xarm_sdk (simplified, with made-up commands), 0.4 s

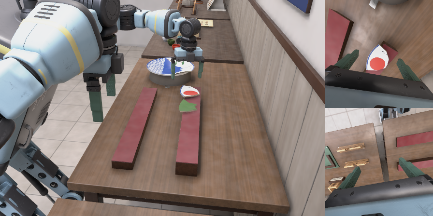R 376 -254 308, 0 0 -100, 0 100 0, 110. L 567 378 117, -2 -2 -100, 97 26 -3, 110. Base. Camera 543 -831 625, -6 87 -49, 100 7 2
right.set_servo_cartesian([376.1, -254.1, 308.3, 180.0, 0.0, -180.0])
right.set_gripper_position(850)
left.set_servo_cartesian([567.5, 377.5, 117.2, -178.5, 1.1, 105.1])
left.set_gripper_position(849)
base.move(0.0, 0.0, 0.0)

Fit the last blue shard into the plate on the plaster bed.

right.set_servo_cartesian([376.0, -254.0, 308.6, 180.0, 0.0, -180.0])
left.set_servo_cartesian([593.4, 338.0, 100.9, -180.0, -0.2, 93.2])
